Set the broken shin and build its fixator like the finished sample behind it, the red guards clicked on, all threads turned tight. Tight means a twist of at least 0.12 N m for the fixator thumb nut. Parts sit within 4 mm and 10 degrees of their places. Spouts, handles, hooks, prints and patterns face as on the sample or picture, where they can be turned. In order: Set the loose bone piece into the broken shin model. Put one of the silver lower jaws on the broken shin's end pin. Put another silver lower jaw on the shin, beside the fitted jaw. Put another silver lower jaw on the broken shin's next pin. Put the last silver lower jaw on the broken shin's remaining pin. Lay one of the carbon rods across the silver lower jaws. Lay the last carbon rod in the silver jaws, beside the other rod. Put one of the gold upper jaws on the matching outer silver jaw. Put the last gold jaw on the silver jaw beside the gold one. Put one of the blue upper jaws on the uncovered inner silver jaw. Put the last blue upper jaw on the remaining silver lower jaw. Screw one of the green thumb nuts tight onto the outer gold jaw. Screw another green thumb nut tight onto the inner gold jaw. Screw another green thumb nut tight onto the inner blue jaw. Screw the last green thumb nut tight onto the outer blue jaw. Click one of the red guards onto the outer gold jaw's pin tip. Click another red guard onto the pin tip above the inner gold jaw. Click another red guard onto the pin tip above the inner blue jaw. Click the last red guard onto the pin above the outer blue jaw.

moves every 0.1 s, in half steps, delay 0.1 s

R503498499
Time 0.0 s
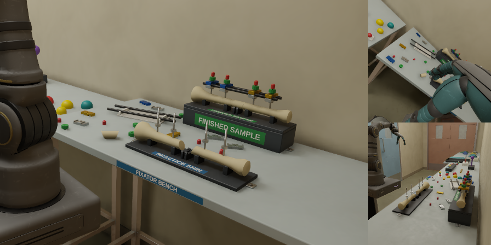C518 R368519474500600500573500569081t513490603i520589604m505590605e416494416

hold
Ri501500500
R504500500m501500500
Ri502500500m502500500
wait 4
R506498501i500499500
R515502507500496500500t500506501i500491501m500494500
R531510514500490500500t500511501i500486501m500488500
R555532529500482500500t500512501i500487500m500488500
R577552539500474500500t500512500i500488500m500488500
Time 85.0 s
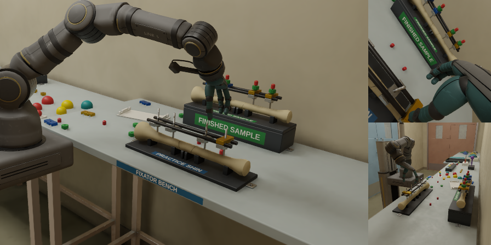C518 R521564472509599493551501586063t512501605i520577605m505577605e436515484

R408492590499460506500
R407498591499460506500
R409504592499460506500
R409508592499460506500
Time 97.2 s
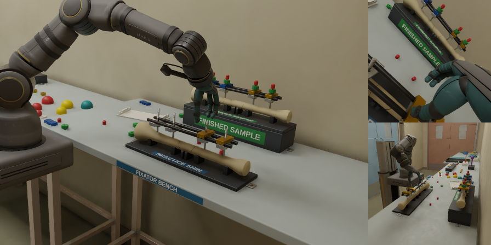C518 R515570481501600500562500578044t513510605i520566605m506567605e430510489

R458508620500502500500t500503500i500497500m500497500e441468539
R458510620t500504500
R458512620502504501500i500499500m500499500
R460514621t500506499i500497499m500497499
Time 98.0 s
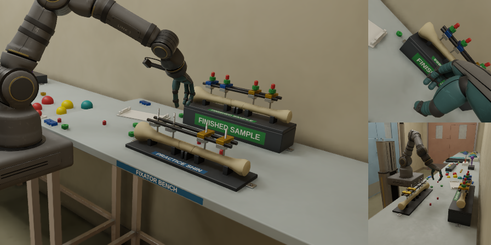C518 R500574524500600500565500576031t513517604i520561605m506562605e412501500

R459520618
R458520620
R461520619500502500500e481514547
R461520619
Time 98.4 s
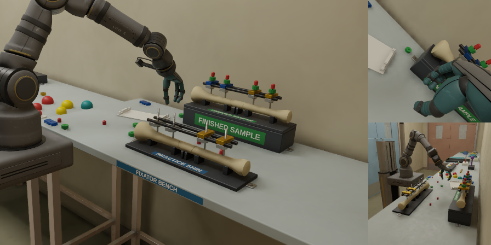C518 R492578546500600500566500575033t513517604i520562605m506562605e407501505

R461522619500504500500
R459522618
R459524618
R459524618500502500500
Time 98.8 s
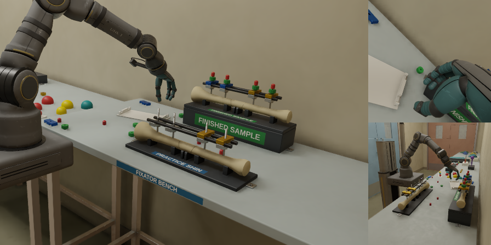C518 R484582567500600500568500574033t513517604i520562605m506562605e404505514

R459524618
R459524618502502501500
R460526616503502499500e477560565
R462526617503504499500
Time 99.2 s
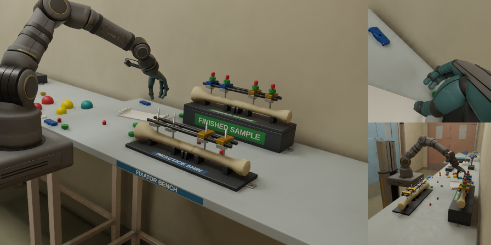C518 R476587589500600499568501573033t513517604i520562605m506562605e400513526

R462526617
R463528615500502500500
R462528613500502500500
R464528607
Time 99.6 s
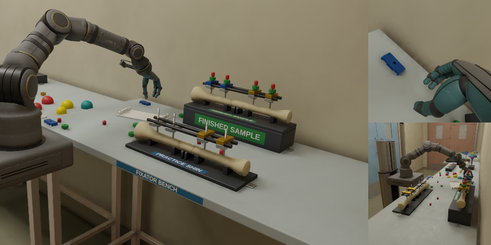C518 R469592611500600500570500572033t513517604i520562605m506562605e397526537

R471524583503502499500
R480520556
R490512529
hold
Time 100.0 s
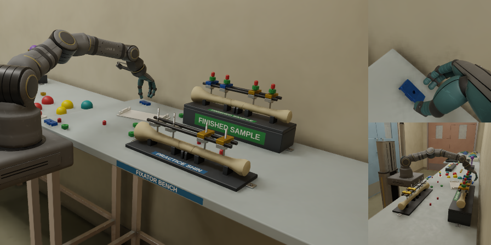C518 R462597627500600500571500571033t513517604i520562605m506562605e400541543

R502500501500500500500
hold
hold
R501498498
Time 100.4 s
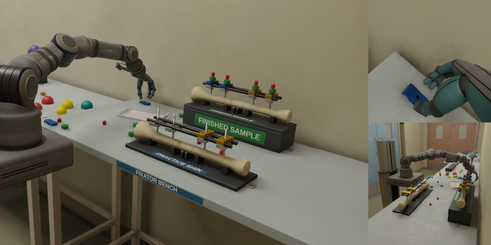C518 R462597628500600500571500571033t513517604i520562605m506562605e401543543

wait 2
R501506498500502500500
R502512497
R502520497500504500500
R502522497t500503500i500498500m500497500
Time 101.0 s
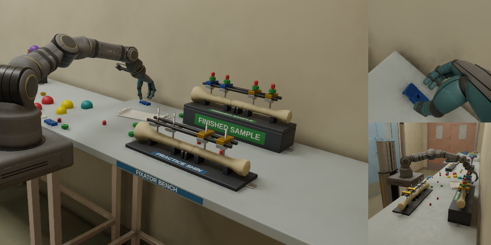C518 R462598628500600500571500570033t513517604i520562605m506562605e401543543

R501522498t500505500i500496500m500495500
R501520498i500496500
Rt500504500i500496500m500495500
Rt500504500i500496500m500495500
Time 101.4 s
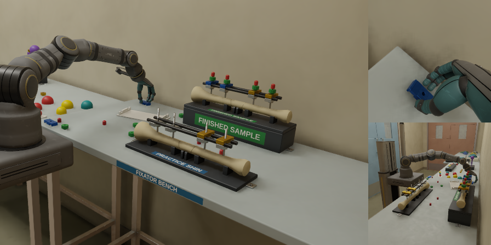C518 R462602628500600500572500569025t513520604i520559605m506558605e401544544

Rt500504500i500496500m500495500
Rt500499500i500496500m499500500
Rt500501500i500499500m500499500
Rt500506499i500499500m500497499
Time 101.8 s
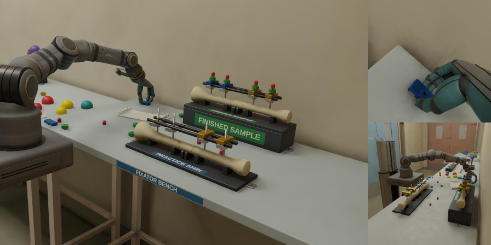C518 R462603628500600500572500569020t513522605i520555605m506555606e401545544

Rt501511497i499497499m500495498
Rt501512497m499495498
R502500497t501512497i499495498m499494498
Rt501511497i499494498
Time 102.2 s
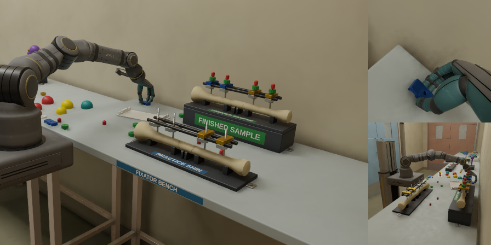C518 R462603628500600500572500569018t513524604i520555605m505554605e401545544

hold
Rm500494498
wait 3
R503496499
R501486498
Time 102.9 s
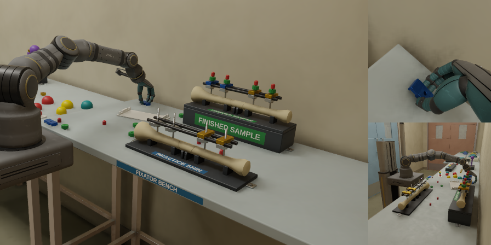C518 R462603627500600500572500569018t513524604i519555605m505554605e401544544

R503474495
R505464477500506500500
R512460453500514500500
R519458423500524500500
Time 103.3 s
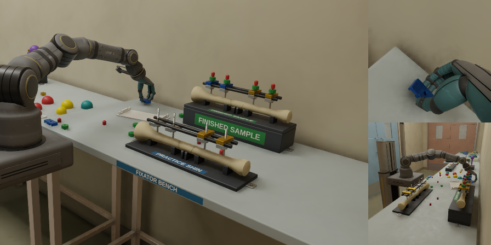C518 R463600626500600500573500569018t513524604i519555605m505554605e400542543

R523456400500530500500e447430480
R526458387500534500500t500511497i500495499e446436477
R526458383500534500500
R527462381499536502500
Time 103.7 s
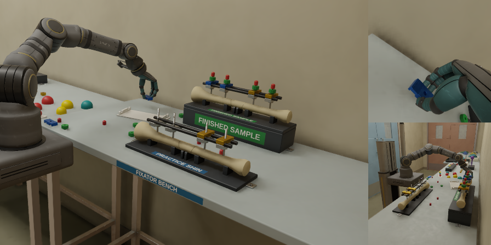C518 R467592610500600500583499555018t513524604i520555605m505554605e391530540

R529462379499536502500
R529464379497536501500
R530464380498536499500
R530466380498536499500
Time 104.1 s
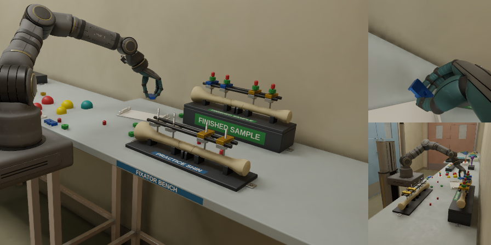C518 R472585589500600501593500536018t513524604i520555605m505554605e385520534

R530466380498536499500e480480483
R527468381497536501500e483484485
R527468381499536502500e487488487
R530468380500536500500
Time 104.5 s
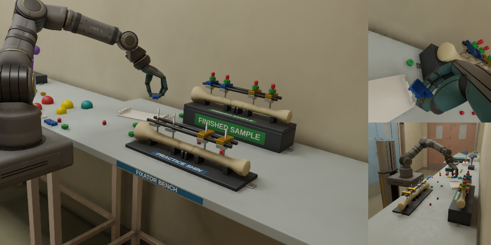C518 R477579567500600500599500514018t513524604i520555605m505554605e381516530

R530470380500536500500
R530470380498536499500
R527472381497536501500
R527472381497536501500
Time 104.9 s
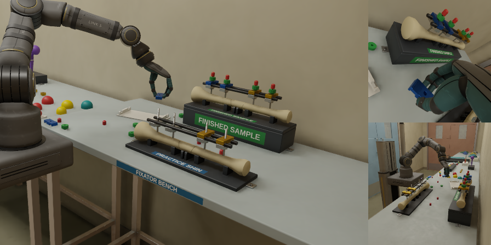C518 R482574546500600501600500491018t513524604i520555605m505554605e381513528

R529474379500536500500
R529476379500536500500
R529478379500536500500
R530480380498536499500
